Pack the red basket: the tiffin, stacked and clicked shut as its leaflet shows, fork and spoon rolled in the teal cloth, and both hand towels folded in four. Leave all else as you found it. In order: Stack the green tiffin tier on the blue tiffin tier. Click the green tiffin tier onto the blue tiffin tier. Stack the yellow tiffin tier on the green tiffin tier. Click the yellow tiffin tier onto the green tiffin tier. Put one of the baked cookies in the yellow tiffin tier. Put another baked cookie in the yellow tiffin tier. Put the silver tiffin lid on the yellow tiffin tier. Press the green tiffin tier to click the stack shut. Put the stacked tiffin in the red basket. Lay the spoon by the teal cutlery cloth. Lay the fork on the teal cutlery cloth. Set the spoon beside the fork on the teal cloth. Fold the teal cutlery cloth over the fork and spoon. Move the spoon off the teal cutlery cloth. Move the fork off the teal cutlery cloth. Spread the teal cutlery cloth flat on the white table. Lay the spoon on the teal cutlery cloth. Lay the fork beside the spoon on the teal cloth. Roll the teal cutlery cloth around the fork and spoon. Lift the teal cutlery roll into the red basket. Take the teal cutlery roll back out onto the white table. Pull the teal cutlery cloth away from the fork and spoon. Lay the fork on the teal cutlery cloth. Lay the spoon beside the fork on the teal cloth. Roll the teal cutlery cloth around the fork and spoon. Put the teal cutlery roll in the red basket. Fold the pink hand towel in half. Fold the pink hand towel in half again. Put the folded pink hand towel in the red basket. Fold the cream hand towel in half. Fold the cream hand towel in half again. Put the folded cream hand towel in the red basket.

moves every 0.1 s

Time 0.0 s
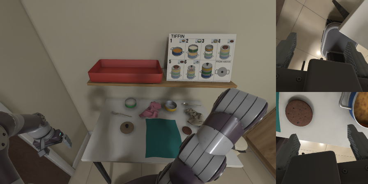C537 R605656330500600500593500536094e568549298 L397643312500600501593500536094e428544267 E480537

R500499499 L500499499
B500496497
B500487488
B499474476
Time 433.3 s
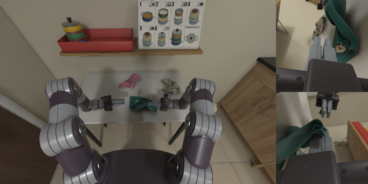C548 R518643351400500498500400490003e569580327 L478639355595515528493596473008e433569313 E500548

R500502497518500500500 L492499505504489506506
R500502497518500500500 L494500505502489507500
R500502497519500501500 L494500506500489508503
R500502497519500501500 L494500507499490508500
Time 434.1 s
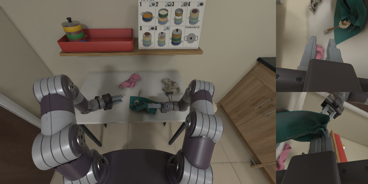C548 R518646350400500499501420440003e570582327 L473639363576534555481593470023e437559304 E500548

R500503497518500500500 L496501510499489508503
R500503497518500500500 L496501510500489508500
R500504497519500499500e501501503 L497501511499489508504e507495494
R500504497519500498500 L498500512498488507500e513492493
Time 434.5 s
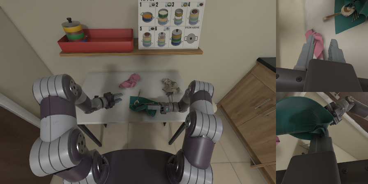C548 R518648349400501499501439421003e570584327 L471641367563542566476591465030e442556301 E500548

R500505497518499498500 L498500512497488507503e514493493
R500506497518499498500 L498501513497488506500e514495494
R500506497519499498500 L498501514497488506504e514496496
R500507497519500498500 L499501515497488506500e514495498
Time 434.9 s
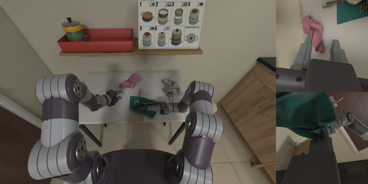C548 R518650348400503498500459409003e570584327 L471641373549549573476587458037e448552299 E500548

R500508497518500498500 L499500515497488507503
R500509497517499497500 L500500514497489507500
R500510497517499495500 L500500513497489506500
R499512496513498490500 L500501513497490506500
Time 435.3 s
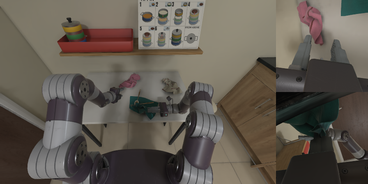C548 R518655347400510499500487401003e570585327 L471642380530557577476582448040e453551298 E500548

R499515495509498485500 L501501513497490506505
R500518495507498483500 L503501513496491506500
R501519496507499483500 L503501512496491506500
R500516497506499486500 L503500510497493505500
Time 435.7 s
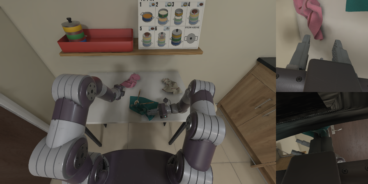C548 R518663346405532499500497400003e568580324 L472642385515563576477577441045e458552298 E500548

R500512497504499489500 L503500506498495503500
R500506498502499494500 L501500503499497502500
hold
hold
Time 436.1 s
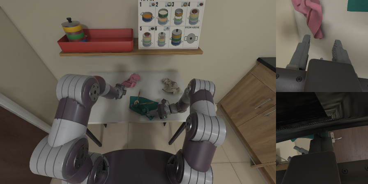C548 R518665345408539499501500400003e566578324 L472643387511565576477576439045e460553299 E500548

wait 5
L499499498
hold
R499500499501500500533 L500499499
hold
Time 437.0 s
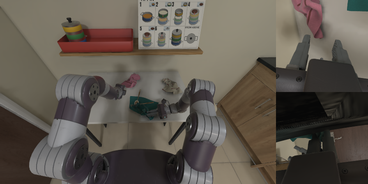C548 R518665345408539499501500400023e566578324 L472643386511564576477576439045e460553299 E500548

R500499499500500500500
hold
hold
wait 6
R505491500500500498500 L502499500498498498500
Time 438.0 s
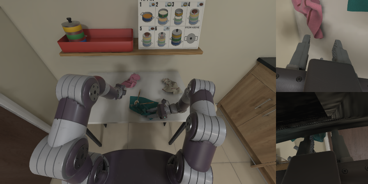C548 R518665345408539499501500400036e566578324 L472643386511564576477576439045e460553299 E500548

R511483500500500497504 L504500500497497496497
R516477501500500495500 L506500500495495495500
R518477502499502495500 L507501500494495494500
R517482504496507497500 L505501500495496495500
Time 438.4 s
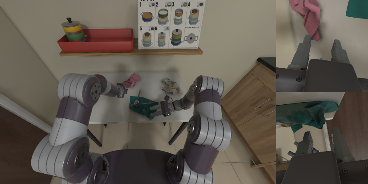C548 R524657346410544500500500400040e568569318 L475643387511569572486573433042e461553300 E500548

R513490504493512500500 L503501500497498497500
R511494505492515502500 L502500500498499499500
R510495505492517502500 L502499500499499499500
R510495505492517502500 L502499499499499499500
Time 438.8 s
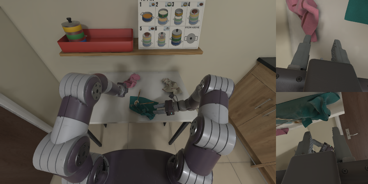C548 R529654348411544511483490402040e571566314 L476644387511571570490571430042e462553300 E500548

R510496505491516502500 L501500499499499499500
R510496505491516502500 L501500500499499499500
R509497506492516502500 L501499500499499499500
R508498505492517502500 L501499499499499499500
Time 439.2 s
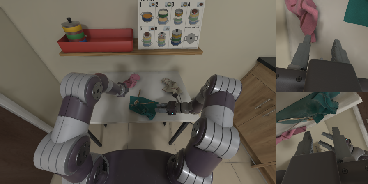C548 R534652351415544529458476413040e573563311 L476644388511572569492569429042e462553301 E500548

R508498505492517502500 L501499499498499499500
R507497505492516501500 L501500499498499498500
R507498505492516501500 L501500499499499498500
R506498505492516502500 L500500499499499499500
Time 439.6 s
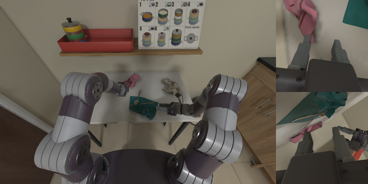C548 R537652353423546543439465429040e573560308 L477644388512573567495568427042e462553301 E500548

R505498506492516502500 L500500499499499499500
R504498506491516502500 L501500499499499499500
R504498505491517502500 L501500499499499499500
R504498506492517502500 L501499499499499499500
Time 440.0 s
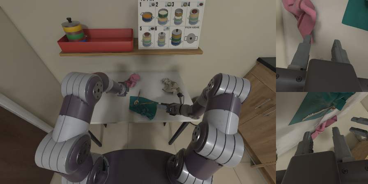C548 R539652356433550555426455450040e570557305 L477644388512574566497567426042e462553301 E500548

R502498506493516502500 L501499499498499499500
R502497507493516504500 L501499500498498499500
R502496508494517505500 L501499500
R502495508495517505500 L501500499499499499500
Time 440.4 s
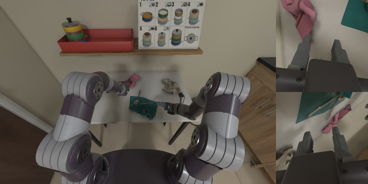C548 R540651359444553564420446474040e566554303 L478644388512576564499565424042e462553302 E500548

R501495509495516505500e490494500 L501499499499499499500e500501501
R501495510495516506500 L501499499499499499500
R502495511494517506500 L501500499499499499500
R502495511494517506500 L500500499499499499500
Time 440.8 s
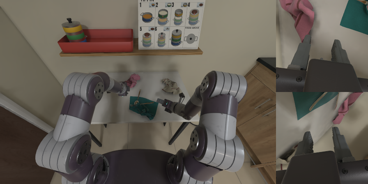C548 R541650364456554572421439498040e562552302 L479645388512576563501564423042e463554302 E500548

R502495511495517506497 L500499500499499499500
R502495511495517506500 L501499499499499499500
R502495511495517505500 L501500499498499498497
R502496511495517505500 L501500499498498498497
